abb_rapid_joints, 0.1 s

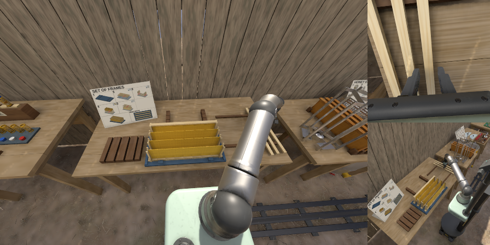R joints 31 71 -27 53 29 62 -55, 553 -465 35, 0 0 -100, 1 100 0, 34. Torso joints 573. Base. Camera 9 145 762, 64 -4 -77, -6 -100 0
MoveAbsJ [30.9,70.5,-26.7,53.2,28.8,61.9,-54.6], vmax, fine, tool0;
g_MoveTo 34.3;
Set_torso [572.8];
Set_base [0.0,0.0,0.0];

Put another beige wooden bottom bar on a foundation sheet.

MoveAbsJ [30.8,70.5,-26.6,53.5,28.8,61.6,-54.5], vmax, fine, tool0;
Set_base [0.0,-0.1,0.0];
